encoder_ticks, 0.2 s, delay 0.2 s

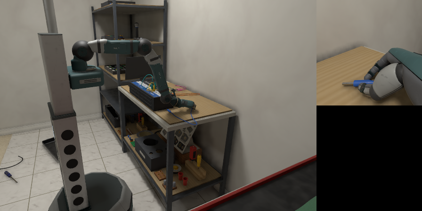R joints 16 81 81 -48 60, 736 -157 804, 72 34 -60, 49 -87 11, 2, tips 18 34 123, 16 58 124, 7 44 67. Torso joints 735. Base. Camera -190 -1230 1339, 48 80 -35, 86 -51 0
2232,2972,2974,1504,2735,2,18,34,123,16,58,124,7,44,67,735,0,0,2048

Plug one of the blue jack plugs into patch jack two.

2235,2988,2959,1496,2812,0,16,45,120,17,49,121,7,44,64,735,0,0,2048
